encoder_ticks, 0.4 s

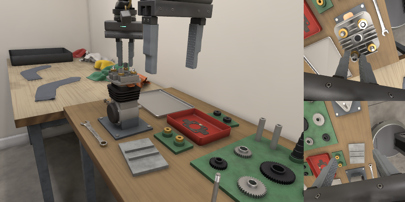R joints 127 43 -118 124 -74 21 74, 444 -298 266, 0 0 -100, -100 -6 0, 76. L joints 120 -3 -125 99 -50 25 -114, 494 22 203, 0 0 -100, -82 57 0, 21. Torso joints 767. Base. Camera 235 -590 339, 47 80 -37, 87 -49 3
3489,2535,701,3454,1210,2282,2886,76,3413,2019,623,3171,1480,2327,749,21,767,0,0,2048

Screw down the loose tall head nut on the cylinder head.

3489,2534,700,3453,1210,2281,2887,76,3364,2044,700,3155,1380,2300,1332,21,767,0,0,2048
